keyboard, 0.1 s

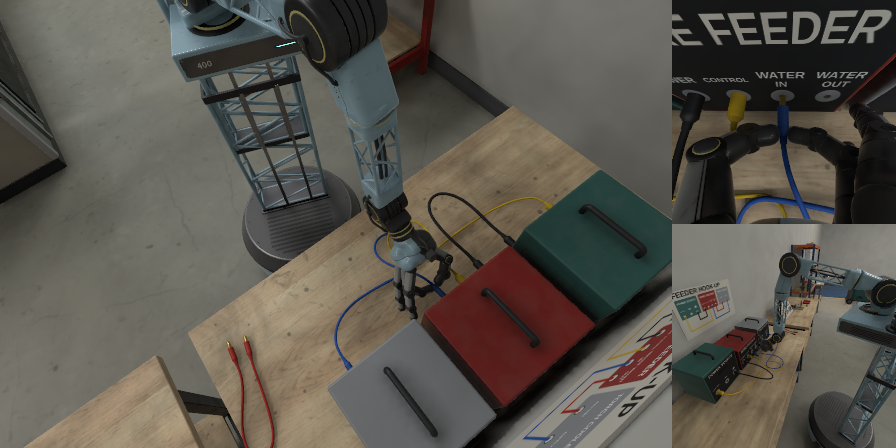R 150 1018 336, 44 72 -54, -82 7 -57, 8, tips 0 -17 158, 30 94 176, 0 14 161, -30 96 176. Base. Camera 1952, -10 88 47, 99 11 0

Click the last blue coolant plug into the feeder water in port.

> d2 r1 s1 e2 x8
